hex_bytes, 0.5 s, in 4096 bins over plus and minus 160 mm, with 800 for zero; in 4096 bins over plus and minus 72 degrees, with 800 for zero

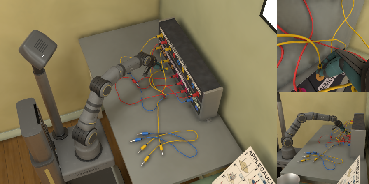R 118 1519 1433, 81 58 -5, -25 43 87, 3, tips 13 29 105, 13 50 106, 5 38 52. Base. Camera 1580, -2 77 64, 100 2 0

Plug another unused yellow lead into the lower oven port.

7B9807846800800800FFF800800800800800800800800800800800800
